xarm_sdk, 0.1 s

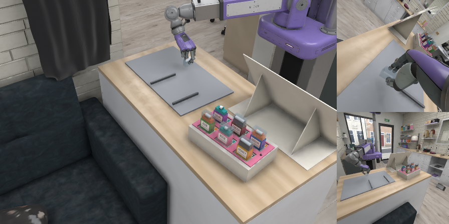R 528 -168 948, -2 1 -100, -5 100 1, 20, tips 15 29 122, 24 64 123, 6 65 123, -8 28 67, -17 31 59. Base. Camera 1454 959 1869, -44 -61 -65, -82 58 1
arm.set_servo_cartesian([527.6, -167.6, 947.6, 179.6, -0.9, -177.1])
arm.set_gripper_position(186)
arm.move_thumb(14.8, 28.8, 122.0)
arm.move_index(23.6, 63.7, 123.0)
arm.move_middle(6.3, 64.6, 122.9)
arm.move_ring(-7.9, 28.4, 67.4)
arm.move_little(-16.9, 31.0, 59.2)
base.move(0.0, 0.0, 0.0)

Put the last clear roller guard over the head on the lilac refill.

arm.set_servo_cartesian([559.3, -138.4, 955.9, 179.0, -1.0, -187.1])
arm.set_gripper_position(49)
arm.move_thumb(16.0, 37.1, 119.5)
arm.move_index(22.7, 58.9, 122.0)
arm.move_middle(6.1, 60.8, 121.2)
arm.move_ring(-7.9, 28.4, 65.1)
arm.move_little(-16.4, 31.2, 59.7)
base.move(0.2, -0.2, 0.0)
